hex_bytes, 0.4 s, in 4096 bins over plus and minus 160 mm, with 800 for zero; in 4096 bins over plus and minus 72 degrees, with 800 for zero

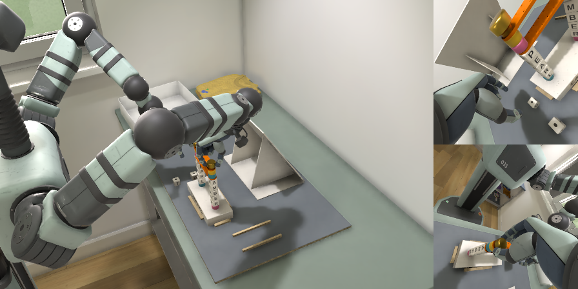R -62 672 858, 0 100 0, -98 0 19, 11, tips 13 23 104, 13 56 106, 6 36 59, -8 34 52. L -132 768 1037, 0 100 1, -96 0 -27, 31, tips 13 -10 104, 13 -69 105, 6 -36 62, -8 -34 55. Base. Camera 1629, -4 58 81, 100 7 0

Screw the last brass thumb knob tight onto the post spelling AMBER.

801804803802801D27FFF8008008008008008008008008008008008008008008008008008009DE800800800800800800800800800800800800800800800
